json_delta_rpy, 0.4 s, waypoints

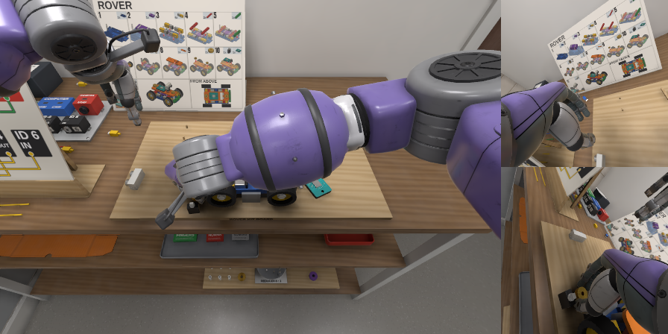R 460 123 829, 12 -11 -99, 70 71 0, 21, tips 15 26 124, 24 61 126, 6 64 125, -10 40 66. L 553 228 975, 0 0 -100, -91 -41 0, 31, tips 15 -24 124, 24 -69 125, 6 -70 125, -10 -40 66. Base. Head 0 50. Camera 179 0 1254, 64 0 -77, 0 -100 0

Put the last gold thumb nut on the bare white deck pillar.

{"right": {"position": {"x": -1.0, "y": -1.3, "z": 3.8}, "rotation": {"roll": -0.5, "pitch": 0.0, "yaw": 0.0}, "grip": 0.03, "thumb": {"thumb_x": 0.9, "thumb_y": 11.3, "thumb_z": -2.4}, "index": {"index_x": -1.1, "index_y": -8.3, "index_z": -2.7}, "middle": {"middle_x": 0.0, "middle_y": -4.7, "middle_z": -1.6}, "ring": {"ring_x": 0.0, "ring_y": 0.0, "ring_z": -2.5}}, "left": {"position": {"x": 0.0, "y": -0.1, "z": 0.0}, "thumb": {"thumb_x": 0.1, "thumb_y": -0.1, "thumb_z": 0.1}, "index": {"index_x": 0.0, "index_y": 0.4, "index_z": 0.1}, "middle": {"middle_x": 0.0, "middle_y": 0.5, "middle_z": 0.0}, "ring": {"ring_x": 0.8, "ring_y": 0.0, "ring_z": 0.1}}, "base": {"forward": 0.2, "left": -0.1, "turn_left": 0.0}}
